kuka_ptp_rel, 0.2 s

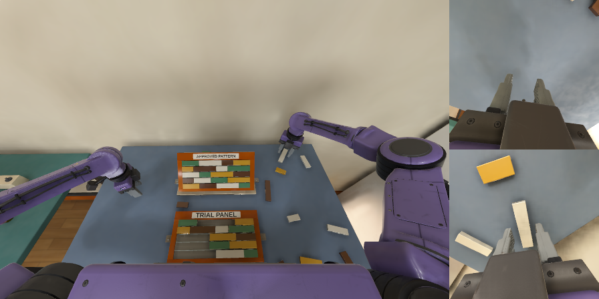R joints 97 38 54 67 -50 -75 -105, 605 -317 37, 0 0 -100, 53 85 0, 40. L joints 138 87 25 124 -71 -88 -5, 383 365 72, 0 0 -100, -93 -37 0, 40. Torso joints 816. Base. Head 0 52. Camera 125 0 665, 62 0 -78, 0 -100 0

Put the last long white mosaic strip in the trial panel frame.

R: PTP_REL {A1 -0.84, A2 -0.43, A3 -0.15, A4 -0.69, A5 -0.20, A6 0.87, A7 -0.51}
L: PTP_REL {A1 0.05, A2 0.16, A3 0.00, A4 0.07, A5 -0.04, A6 -0.14, A7 0.04}
